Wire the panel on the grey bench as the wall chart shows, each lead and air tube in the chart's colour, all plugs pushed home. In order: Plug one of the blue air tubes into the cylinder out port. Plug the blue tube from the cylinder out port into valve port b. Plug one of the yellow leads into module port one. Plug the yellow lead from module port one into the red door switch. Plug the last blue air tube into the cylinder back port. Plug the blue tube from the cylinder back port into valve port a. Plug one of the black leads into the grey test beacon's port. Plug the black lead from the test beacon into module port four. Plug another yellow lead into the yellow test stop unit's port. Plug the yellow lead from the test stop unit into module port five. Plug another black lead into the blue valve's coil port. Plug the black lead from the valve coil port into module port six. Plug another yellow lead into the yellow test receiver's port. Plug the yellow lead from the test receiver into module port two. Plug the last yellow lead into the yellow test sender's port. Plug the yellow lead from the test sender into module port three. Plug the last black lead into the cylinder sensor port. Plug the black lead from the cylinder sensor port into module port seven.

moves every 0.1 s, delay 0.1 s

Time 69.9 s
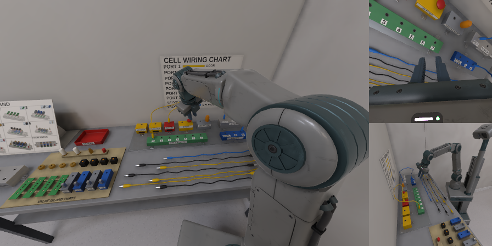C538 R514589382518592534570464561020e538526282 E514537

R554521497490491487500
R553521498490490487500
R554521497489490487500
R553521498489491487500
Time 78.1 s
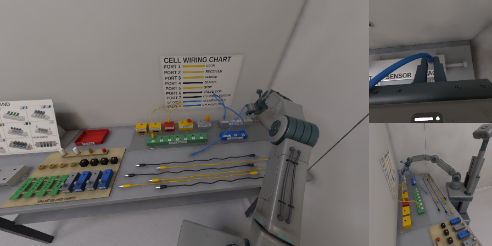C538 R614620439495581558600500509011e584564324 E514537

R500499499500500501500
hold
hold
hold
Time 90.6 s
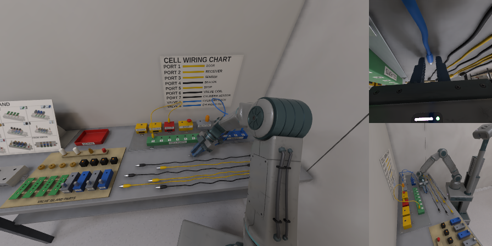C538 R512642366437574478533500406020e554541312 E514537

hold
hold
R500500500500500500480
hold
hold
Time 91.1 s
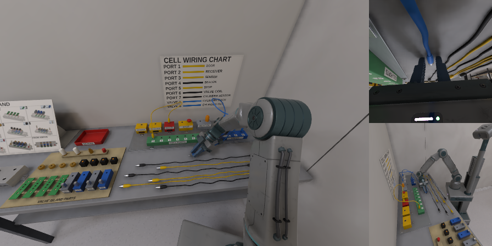C538 R512642366437574478533500406011e554541312 E514537

hold
R500499500
R501495500
R501489500502499499500
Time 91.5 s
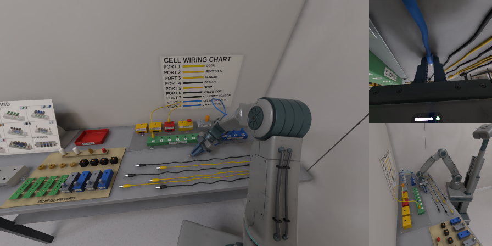C538 R512642366437574478533500406011e553541312 E514537

R504482501504497497500
R508477501506495496500
R516475502509493494500
R522475503512491492500
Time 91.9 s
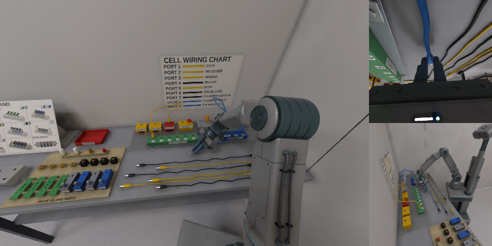C538 R514635366440577480536504407011e553538307 E514537

R527477504513490491500
R531480505513490491500
R533481506514490491500
R533481506514490491500
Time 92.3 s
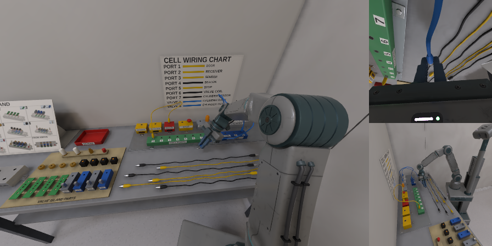C538 R524626368452587487549515414011e552533298 E514537

R532481505514490491500
R533482505514490491500
R534483505514489490500
R534484505514489490500
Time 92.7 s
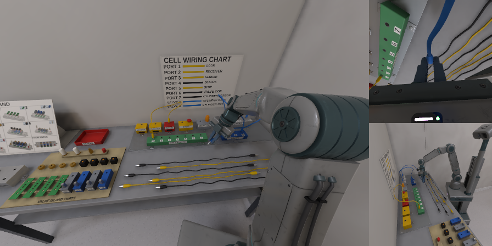C538 R538618370464593500563524426011e552529289 E514537

R534485506514490491500
R536485506514490491500
R536486506514490491500
R535487506514490491500
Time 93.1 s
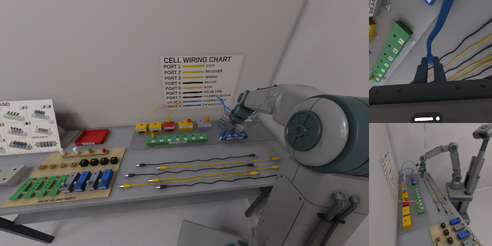C538 R552612372476596514577528442011e552526282 E514537

R535487506514490491500
R536487506514490490500
R536486506514490491500
R535486506514490491500
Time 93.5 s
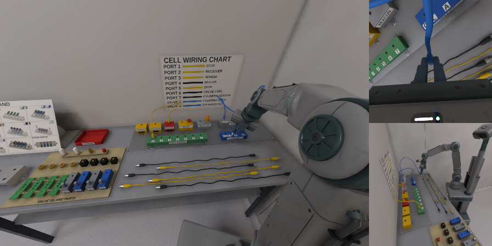C538 R567607375485594530588527460011e552525276 E514537

R533488507514490491500
R530492509514490491500
R523499514514490491500
R516506519514490490500
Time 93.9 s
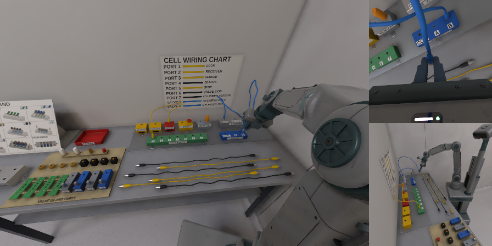C538 R580602378491588547595521479011e553524273 E514537

R507513524514489490500
R501519527514489491500
R497522530514490492500
R497523530513492492500
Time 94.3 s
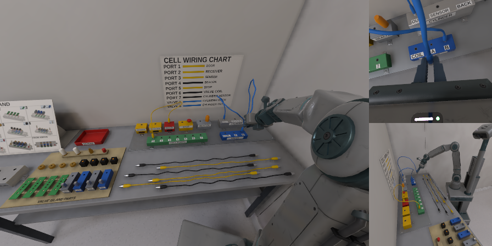C538 R584606387493578562599511497011e556525277 E514537

R497525531511493494500
R497527530508495496500
R497526527505497498500
R497522521
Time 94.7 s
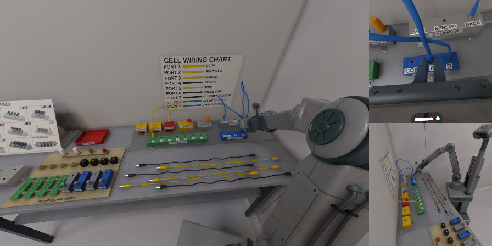C538 R583617399493569572600502508011e565529286 E514537

R498516513
R498510506
R499504502
hold
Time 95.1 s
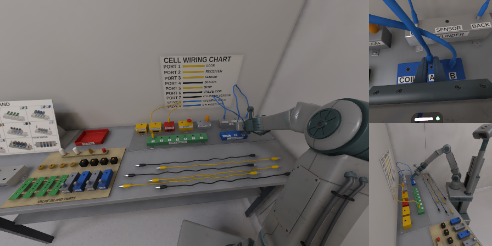C538 R583624405493567574600501509011e572534292 E514537

hold
hold
hold
hold
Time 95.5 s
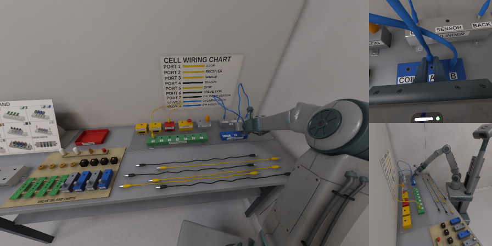C538 R583624406493567574600501509011e572534292 E514537

hold
hold
hold
hold
hold
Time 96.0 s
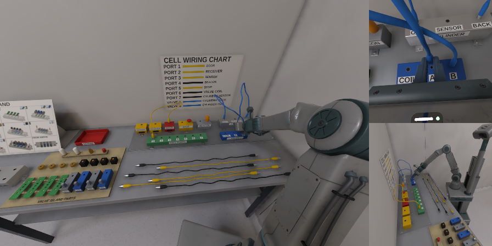C538 R583624406493567574600501509011e572534292 E514537

hold
hold
hold
hold
R500502500501500499500
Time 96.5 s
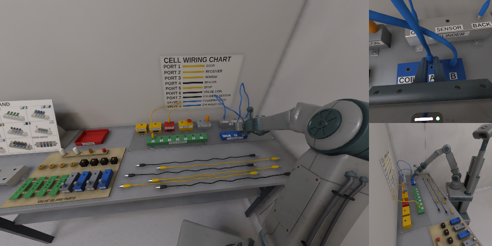C538 R583624406493567574600501509011e572534292 E514537

R500504499502500499500
R500505498502500499500
R500505498
R500506499
